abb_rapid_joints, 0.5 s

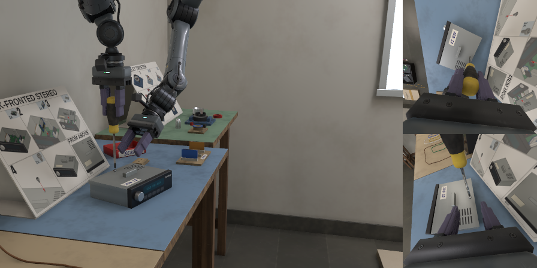R joints 36 35 -116 81 24 -2 -132, 329 -52 920, 38 71 -59, 88 -47 0, 50. L joints 65 10 -103 89 -72 -24 63, 361 7 1044, 0 1 -100, 96 -26 0, 30. Torso joints 726. Base. Camera 89 1158 1262, 2 -97 -23, -100 -3 1
T_ROB_R: MoveAbsJ [35.8,35.0,-116.1,81.3,23.7,-1.7,-131.7], vmax, fine, tool0;
T_ROB_R: g_MoveTo 49.5;
T_ROB_L: MoveAbsJ [65.0,9.9,-103.4,88.8,-72.2,-24.3,62.9], vmax, fine, tool0;
T_ROB_L: g_MoveTo 29.7;
Set_torso [726.3];
Set_base [0.0,0.0,0.0];

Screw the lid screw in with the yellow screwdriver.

T_ROB_R: MoveAbsJ [35.7,34.9,-116.1,81.2,23.7,-1.6,-131.7], vmax, fine, tool0;
T_ROB_L: MoveAbsJ [63.5,10.1,-102.3,87.5,-72.1,-24.8,114.6], vmax, fine, tool0;
T_ROB_L: g_MoveTo 0.3;
Set_base [0.1,-0.1,0.0];
